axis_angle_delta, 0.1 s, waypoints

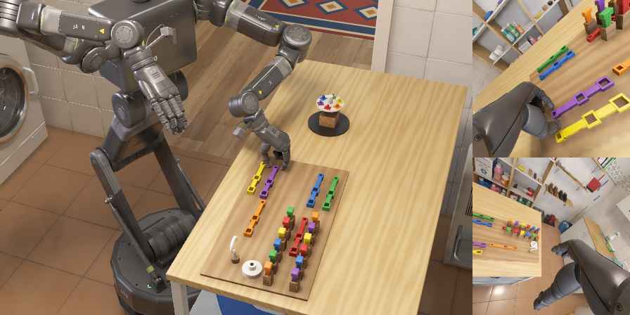R 433 -258 377, 0 0 -100, 100 0 0, 96, tips 15 -12 123, 21 106 124, 4 106 125, -13 107 122, -28 104 102. L 467 95 29, 0 0 -100, -88 -48 0, 15, tips 15 -26 125, 15 -68 125, 6 -43 74, -10 -40 66, -21 -39 59. Base. Camera 1574 -1040 1352, -58 51 -63, 68 73 -3

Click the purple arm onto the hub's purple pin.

right position: 0.0 0.0 0.0; rotation: -0.08 -0.99 -0.12 0.2
left position: 0.0 0.0 -0.6; gripper: 1.5; thumb: 0.0 0.0 0.0; index: 0.0 0.0 0.0; middle: 0.0 0.0 0.0; ring: 0.0 0.0 0.0; little: 0.1 0.0 0.0
base: 0.0 0.1 0.0
